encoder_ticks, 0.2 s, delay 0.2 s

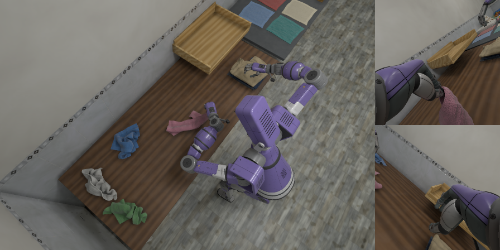R joints 40 129 -56 106 48 33 56, 414 -499 252, 41 10 -91, 87 24 42, 40, tips 15 19 124, 21 74 125, 4 75 125, -12 75 122. L joints 94 25 -75 123 22 -65 59, 483 -111 220, 36 -30 -88, -68 57 -47, 0, tips 16 -38 125, 21 -49 125, 6 -46 125, -12 -47 122. Torso joints 423. Base. Camera 171 584 1583, 24 -33 -91, -79 -61 2
2498,3511,1411,3255,2592,2418,2689,40,15,19,124,21,74,125,4,75,125,-12,75,122,3116,2337,1191,3449,2298,1306,2714,0,16,-38,125,21,-49,125,6,-46,125,-12,-47,122,423,0,0,2048

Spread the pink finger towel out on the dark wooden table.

2498,3510,1410,3255,2592,2418,2689,40,15,19,124,21,74,125,4,75,125,-12,75,122,3090,2263,1141,3436,2258,1247,2743,1,19,-71,109,19,-29,116,5,-38,121,-12,-47,122,424,0,0,2048
